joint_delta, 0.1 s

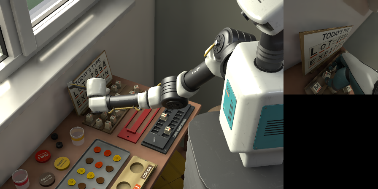R joints 22 24 52 -16 -71 102, 443 -560 58, 14 -3 -99, -22 -98 0, 13, tips 15 27 124, 15 67 126, 6 43 74, -10 40 66, -21 39 60. Torso joints 411. Base. Camera 376 746 1275, -8 -74 -67, -99 11 -1

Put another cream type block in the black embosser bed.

R497500505501498501499t500500500i499499500m500500499r500500499l500500499 B500500500
